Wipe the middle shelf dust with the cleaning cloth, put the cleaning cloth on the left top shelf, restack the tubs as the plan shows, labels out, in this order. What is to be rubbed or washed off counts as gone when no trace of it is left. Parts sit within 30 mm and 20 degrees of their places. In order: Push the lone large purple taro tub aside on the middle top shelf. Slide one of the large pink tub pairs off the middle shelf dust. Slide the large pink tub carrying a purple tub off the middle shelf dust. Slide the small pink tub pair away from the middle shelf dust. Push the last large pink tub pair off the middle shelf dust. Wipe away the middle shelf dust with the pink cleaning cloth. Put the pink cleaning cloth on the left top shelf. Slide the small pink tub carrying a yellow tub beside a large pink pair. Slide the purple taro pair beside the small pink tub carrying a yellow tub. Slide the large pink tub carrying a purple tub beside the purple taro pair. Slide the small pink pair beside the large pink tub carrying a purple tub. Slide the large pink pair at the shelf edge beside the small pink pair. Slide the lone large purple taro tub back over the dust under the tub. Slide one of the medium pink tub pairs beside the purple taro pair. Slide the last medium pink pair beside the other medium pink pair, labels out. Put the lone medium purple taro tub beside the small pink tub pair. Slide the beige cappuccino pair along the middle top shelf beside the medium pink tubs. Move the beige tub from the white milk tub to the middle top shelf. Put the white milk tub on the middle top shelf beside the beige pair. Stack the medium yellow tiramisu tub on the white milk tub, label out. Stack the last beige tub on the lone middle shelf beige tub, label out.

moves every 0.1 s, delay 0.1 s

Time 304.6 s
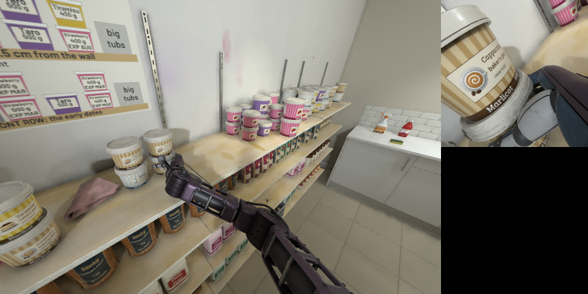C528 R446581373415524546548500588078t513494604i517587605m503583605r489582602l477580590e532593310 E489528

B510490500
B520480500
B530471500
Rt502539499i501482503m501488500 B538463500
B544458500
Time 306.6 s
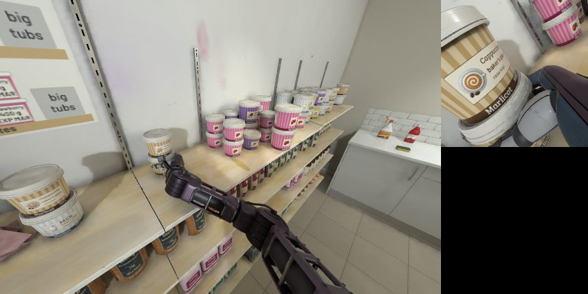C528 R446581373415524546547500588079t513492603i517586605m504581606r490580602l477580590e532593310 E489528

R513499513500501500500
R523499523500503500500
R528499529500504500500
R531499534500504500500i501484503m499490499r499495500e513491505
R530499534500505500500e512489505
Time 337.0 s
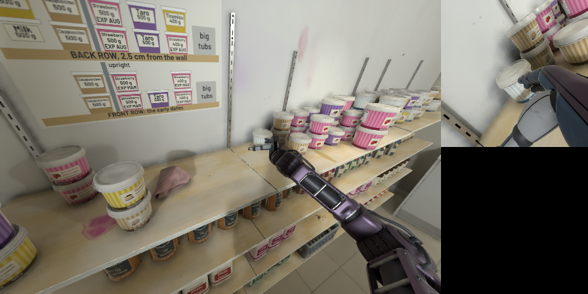C528 R539571390432523569571500570080t513481599i517598600m503599600r490599597l477594581e592586294 E489528

R444489470501488501500
R444488471501487500500
R444489472500488500500
R444489472500488501500
R444489471500488501500e477501515
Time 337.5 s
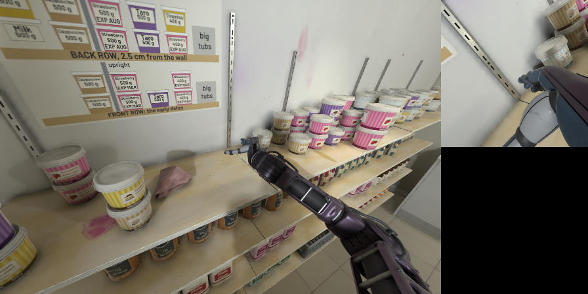C528 R513566375420522555557500582080t513480598i517599600m503599600r490599597l476596579e585587299 E489528

R444489471500488500500e476498516
R446489471501488500500e473498516
R448490472501489500500e471500515
R452490475500490501500e472500513
R460492480500492501500e475498511
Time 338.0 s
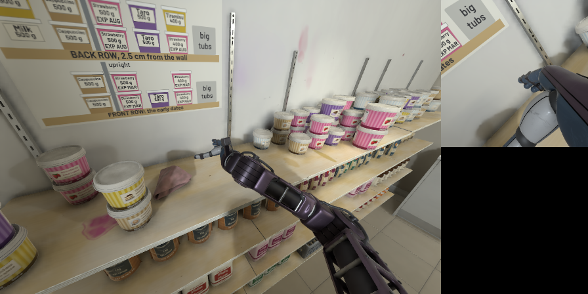C528 R487561361410521539540500592080t513480598i517599600m503599600r490599597l476596579e572587307 E489528

R472494485500494500500
R485497491
R494498495500498500500
hold
hold
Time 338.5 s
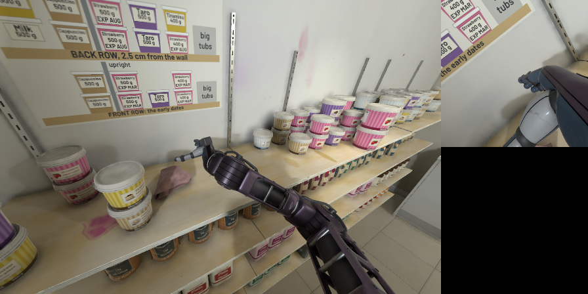C528 R475559355407521531532500595080t513480598i517599600m503599600r490599597l476596579e564587310 E489528

hold
hold
hold
R498500499
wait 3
B497501500
B487506500
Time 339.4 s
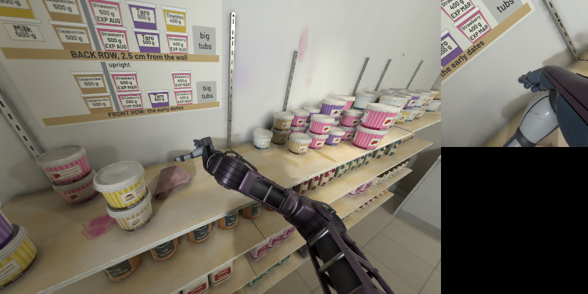C528 R475559355407521531531500595080t513480598i517599600m503599600r490599597l476596579e564587310 E489528

B472512500
B459518500
B449522500
B445524499
B445524499
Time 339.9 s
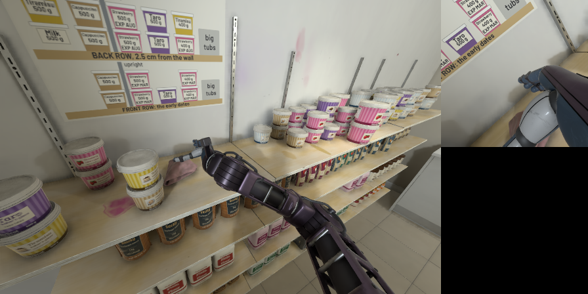C528 R474558354407520531531500595080t513480598i517599600m503599600r490599597l476596579e564587313 E489528

B450522499
B459518500
B472512500
B487506500
hold
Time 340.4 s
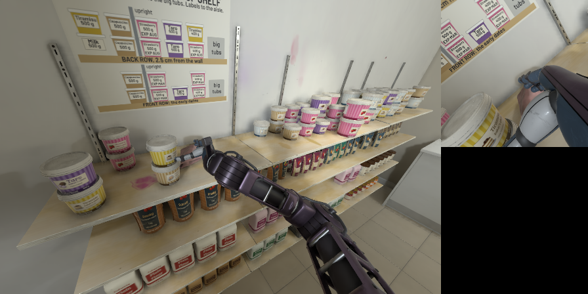C528 R475558355407520531532500595080t513480598i517599600m503599600r490599597l476596579e564587313 E489528

hold
hold
hold
hold
R498498495
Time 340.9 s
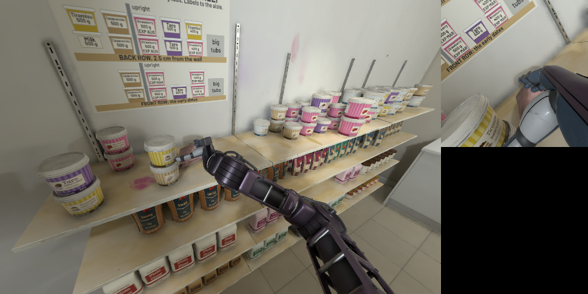C528 R475559355407521531531500595080t513480598i517599600m503599600r490599597l476596579e563587309 E489528

hold
hold
hold
hold
R486503498
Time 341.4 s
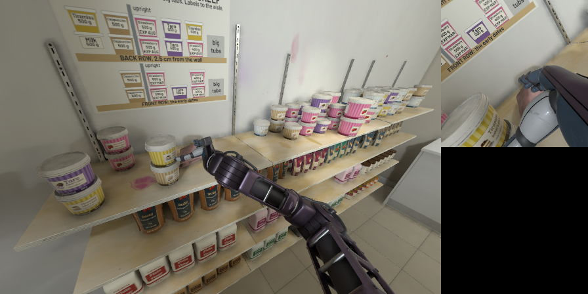C528 R475559355407520531531500595080t513480598i517599600m503599600r490599597l476596579e564587310 E489528

R473505499
R459506503
R453504508500500499500t500504502i500491504m500494503r500495503l500495504e460498508
R459501508i500486505
R471500505t500504502r500495503l500496503
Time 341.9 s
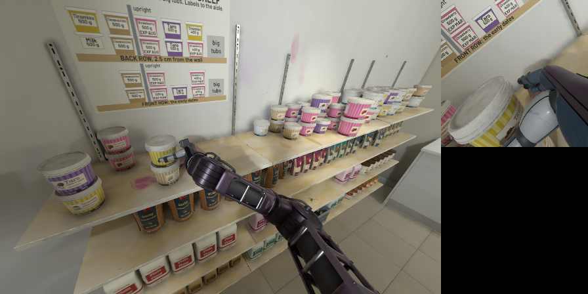C528 R460561357407521530531500595080t512482599i517593602m503596602r490597598l476594581e551588312 E489528

R486499501m500495503r500495503l500492505
R494499499t500501501i501502499m500496502r500495503l500494504
Rt500502501m500495502r500495502l500496503
Rt500503502m500495500r500494501
Rt500505502m500495500r500495500l500497501
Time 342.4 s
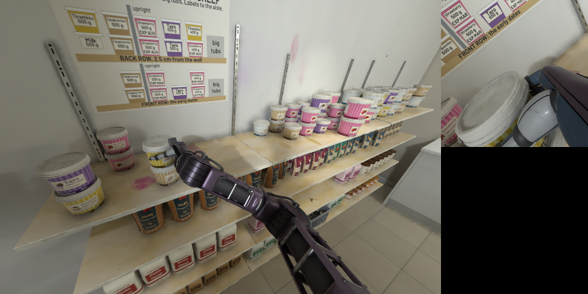C528 R454561358407521531531500595080t512486601i517584606m503589605r490590602l476586587e544587313 E489528

Ri500503499m500495500r500495500l500496502
Rt500501500m500494500r500495500l500496502
Rm500495500r500495500l500495502
Rm500495500r500495500l500495502
Rm500495500r500495500l500495502
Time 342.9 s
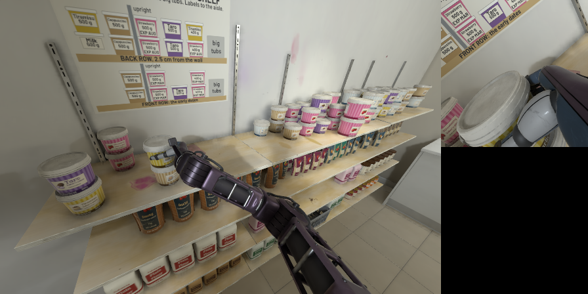C528 R454561358407521531531500595080t512487602i517586605m503581605r490581602l477578591e544587313 E489528

Rm500499500r500498500l500499500
Rt501513503i500495501m500497500l499504498
Rt501527504i500488503m500493500
Rt501537503i500483503m500490500l499505498
Rt501535502m500489500
R500495499t501540502i500480500m501484498r500494500l500499500
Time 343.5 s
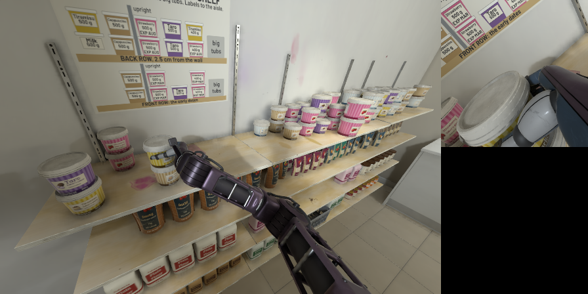C528 R454561358407521530531500595078t512491603i517583606m503580605r490579602l477576591e544587313 E489528

R502488501
R510482506501502500500t502539502r500495500
R523480512501503500500e516488503
R538482519501505500500e525487502
R547486524500506501500e533490499
